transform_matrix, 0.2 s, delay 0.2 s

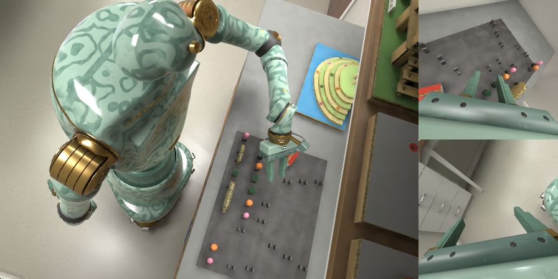R -215 -260 529, -81 25 -53, 53 71 -47, 110. L 480 74 964, 43 -54 -72, -59 -77 23, 36. Base. Camera 332 -308 1945, -8 35 -93, 86 50 11
right matrix: -0.258 0.528 -0.809 -0.215 0.659 0.709 0.252 -0.260 0.707 -0.468 -0.531 0.529; gripper: 0.110
left matrix: 0.682 -0.592 0.429 0.480 -0.328 -0.772 -0.545 0.074 0.654 0.231 -0.721 0.964; gripper: 0.036
base: 0.000 0.000 0.000

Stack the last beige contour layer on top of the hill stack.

right matrix: -0.259 0.528 -0.809 -0.215 0.659 0.709 0.252 -0.260 0.706 -0.468 -0.531 0.529
left matrix: 0.542 -0.824 0.164 0.443 -0.719 -0.556 -0.417 0.016 0.434 0.108 -0.894 0.958
